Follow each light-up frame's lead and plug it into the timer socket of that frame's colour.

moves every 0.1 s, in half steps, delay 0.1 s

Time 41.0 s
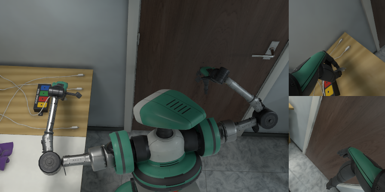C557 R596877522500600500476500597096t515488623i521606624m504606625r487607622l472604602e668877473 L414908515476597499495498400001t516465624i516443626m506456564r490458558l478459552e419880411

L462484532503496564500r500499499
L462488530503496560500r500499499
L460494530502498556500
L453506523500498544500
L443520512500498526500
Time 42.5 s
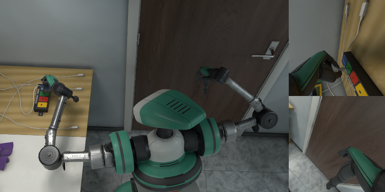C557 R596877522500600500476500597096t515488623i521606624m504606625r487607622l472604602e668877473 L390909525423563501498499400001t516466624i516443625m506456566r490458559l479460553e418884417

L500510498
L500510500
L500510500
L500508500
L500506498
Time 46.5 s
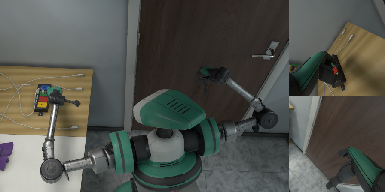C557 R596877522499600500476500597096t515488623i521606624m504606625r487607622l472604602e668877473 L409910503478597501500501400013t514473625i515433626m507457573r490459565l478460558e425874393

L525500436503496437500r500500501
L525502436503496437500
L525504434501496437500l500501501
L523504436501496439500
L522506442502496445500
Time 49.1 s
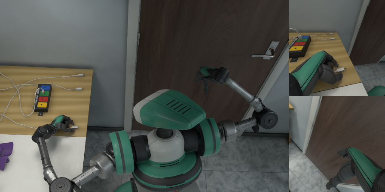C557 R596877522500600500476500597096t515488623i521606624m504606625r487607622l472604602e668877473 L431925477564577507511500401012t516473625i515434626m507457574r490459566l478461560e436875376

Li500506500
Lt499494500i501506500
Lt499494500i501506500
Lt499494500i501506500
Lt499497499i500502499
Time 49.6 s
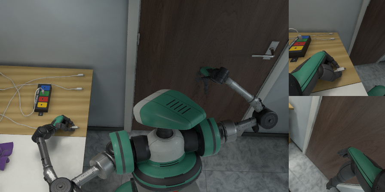C557 R596877522500600500476500597096t515488623i521606624m504606625r487607622l472604602e668877473 L431925477564577507511500401002t516466626i516441626m507457574r490459566l478461560e436875376

Lt499493498i501506498m500500499r500500499l501500499
Lt500489496i502510496m500500497r500500497l501500497
L500496500t499490497i501509497
L500472500t499494498i500506498m500500497r500500497e503504495
L497446505501500504500m500500497r500500497l500500498
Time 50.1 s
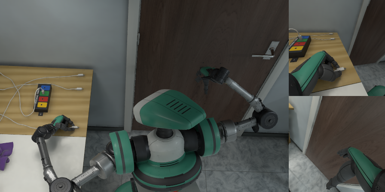C557 R596877522500600500476500597096t515488623i521606624m504606625r487607622l472604602e668877473 L431923477564577507511500401000t515464625i516442626m507456571r490460563l479461557e437875375

L477434520500500514500i501506498m500500497l500499498
L455436539498502527500t501494498m500500497r500499497
L434440558496504541500m500500497l500499499
L419442570497504549500t501493498l500499499
L414442577498502553500t501492498i501507498r500499499l500499499
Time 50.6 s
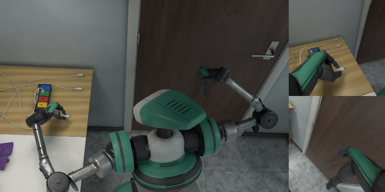C557 R596877522500600500476500597096t515488623i521606624m504606625r487607622l472604602e668877473 L416907489540592504508501400001t516465625i516442625m507456567r490459560l478460554e429874386

L414444577498502555500t501491497i502508497m500499498r500499498l500499498
L414446577498504555500t501490497i502509497m500499498r500499498
L416448579498504557500t501489496i502511496m500500497r500499498l500499498
L433458584497502561500t501488496i501512496m500500498r500499498
L455468591497502565500
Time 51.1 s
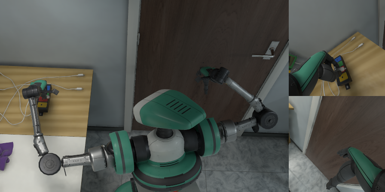C557 R596877522500600500476500597096t515488623i521606624m504606625r487607622l472604602e668877473 L393894511490599502504502400000t516464624i516442625m507456564r490457557l478458552e419880413

L482480596498504567500e490520586
L503496592497504565500
L513520575497504561500
L512544555498504555500
L507562531499504547500
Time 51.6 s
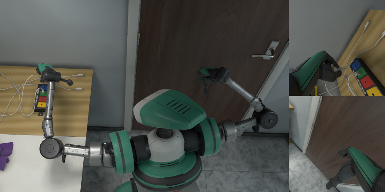C557 R596877522500600500476500597096t515488623i521606624m504606625r487607622l472604602e668877473 L390894531443582501500501400000t516464624i516442625m507455563r490457556l478458551e418884428

L502570512499504536500t501490497i502510497m500500499l500500499
L500562502499502524500t501491497i502509497
L500546500498502516500t501495499i501505499m499500500l501500500
L500524500499502510500i500506498m500500502r500501501l501501502
Lm500500503r500501502
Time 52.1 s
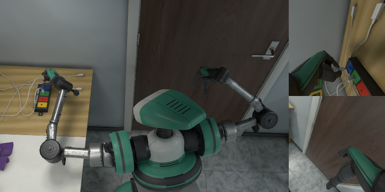C557 R596877522500600500476500597096t515488623i521606624m504606625r487607622l472604602e668877473 L390908534423564502497500400001t516465625i516442626m506455563r490457557l478458551e418887426

Lr500501502
hold
L500500500
L500506498496500501500
L500514498494502503500t500494498m500501501r500500501l500501501
L500514498
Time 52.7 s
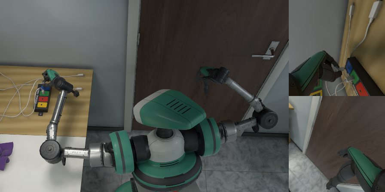C557 R596877522500600500476500597096t515488623i521606624m504606625r487607622l472604602e668877473 L390909533423564502497499400001t517465625i516442625m507455566r490458558l478459553e418887426

L500510500
L500508500
L500510500
hold
Lt501493498i501507498
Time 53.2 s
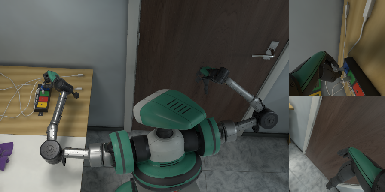C557 R596877522499600500476500597096t515488623i521606624m504606625r487607622l472604602e668877473 L390912533422563502496498400001t515465624i516442625m507456566r490458559l478460554e418888425

Lt502492498i501508498m500499499r500500499l501499499
Lt502491497i501509497m500499498r500499498
L498504498t503487496i502513495
L498506498t504478492i504522491
L498508498t505470486i506529485l500500499
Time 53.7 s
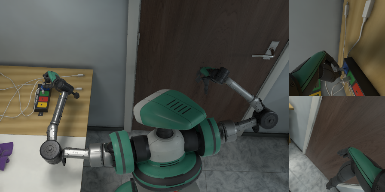C557 R596877522499600500476500597096t515488623i521606624m504606625r487607622l472604602e668877473 L390912533422563502496498400000t515464624i516443625m507455565r490457558l479459553e418888425

L497510496i506529485m500500499r499500499
L495514497r499500498l500499499
L493518495t505471487m500500498l500499499
L493522493
L493526493
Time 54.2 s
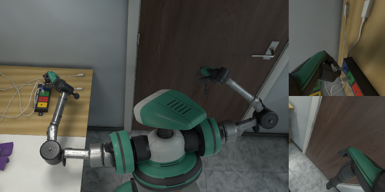C557 R596877522499600500476500597096t515488623i521606624m504606625r487607622l472604602e668877473 L390912533422562503496499400000t515463624i516442625m507455563r490457556l478458551e418887424

L493528491
L493526491
L493528493496498499500
Lt505472487
L491526495
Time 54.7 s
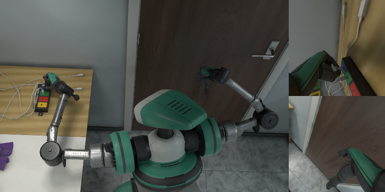C557 R597877522499600500476500597096t515488623i521606624m504606625r487607622l472604602e668877473 L390914532422562503496499400000t513462623i516441626m507455563r490457556l478458551e418887423

hold
hold
hold
L495508497498498498500t504479491i504524489
L500500498t501493498i501509498
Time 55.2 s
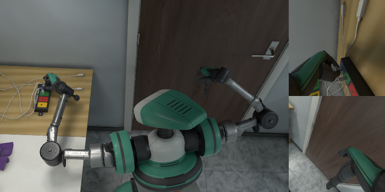C557 R596877522499600500476500597096t515488623i521606624m504606625r487607622l472604602e668877473 L390914532422562503496499400000t513461623i516441626m507455563r490457556l478458551e418888423

L500500500500500500500t499501500i499500500
L502500498500500500500t499502500i498499500
L520486497t500502500i500499500
L540472500499500496500t500502500i500499499
L546472512499500482500t500506500i499496499m500500502r500501501l500501501
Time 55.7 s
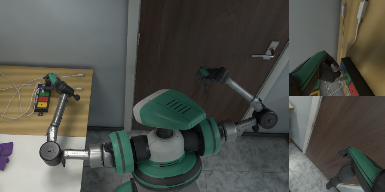C557 R596877522500600500476500597096t515488623i521606624m504606625r487607622l472604602e668877473 L393912532422563502496499400002t513464624i516438626m507455563r490457556l478458551e418887424

L541480520501498464500t501508500i499494499r500501504l500500503
L535488529501496449500t502507501m500500505l501502505e502500540
L529494534500498443500t502505501i500498500m500503506r500501507l500501503e502500544
L528496536502498441500m499501507l501502505e505502546
L528498536501498439500r500501505
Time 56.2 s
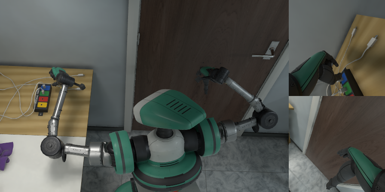C557 R596877522500600500476500597096t515488623i521606624m504606625r487607622l472604602e668877473 L404910539453588501498500400013t514473624i515433625m507457568r490459562l478460555e419888435

L526494537503498439500m499499504r500500502l501501503
L525500535503496439500m500500502r500500502l500500502
L525502535501496439500m500500502
L525502535501498439500
L525502535501498439500
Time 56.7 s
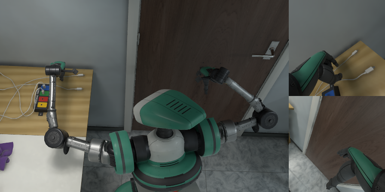C557 R596877522500600500476500597096t515488623i521606624m504606625r487607622l472604602e668877473 L414910549508600501501501400013t515473625i515433625m506457573r490459566l478461560e422891448

L525504535502496441500
L525504533502496445500
L520506527503498451500
L518512524502498459500
L515520518502498469500
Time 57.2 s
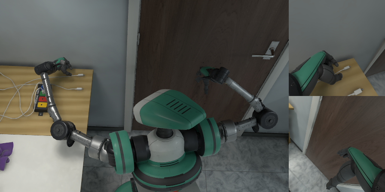C557 R596877522500600500476500597096t515488623i521606624m504606625r487607622l472604602e668877473 L422911557556583502504500400013t515473625i515433625m506457573r490459566l478461560e428894459

L508530511499498482500
L502532502
L500520500500500500500
hold
L500500500
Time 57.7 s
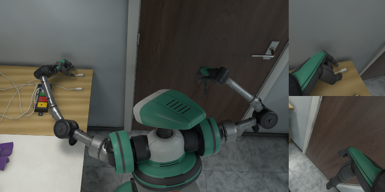C557 R596877522500600500476500597096t515488623i521606624m504606625r487607622l472604602e668877473 L424917559565576502505499400013t515473625i515433625m506457573r490459566l478461560e429897460

hold
L502502500
L510508503500498500500
L519516507502496502500e494510485
L525522508502494502500e491512479
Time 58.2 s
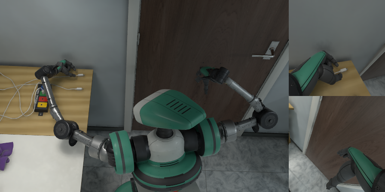C557 R596877522500600500476500597096t515488623i521606624m504606625r487607622l472604602e668877473 L426919560564577504506500400013t515473625i515433625m506457573r490459566l478461560e428899459

L527526508500494500500
L519526507500496500500
L509524505
L502518502
L500510500
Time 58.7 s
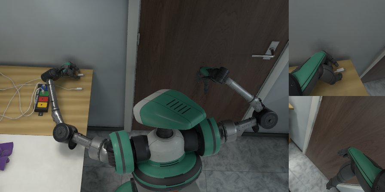C557 R596877522500600500476500597096t515488623i521606624m504606625r487607622l472604602e668877473 L430925561564577506509500400013t515473625i515433625m506457573r490459566l478461560e428902456

L500504500
hold
hold
Lt500494500i500505500
hold
Li500505500
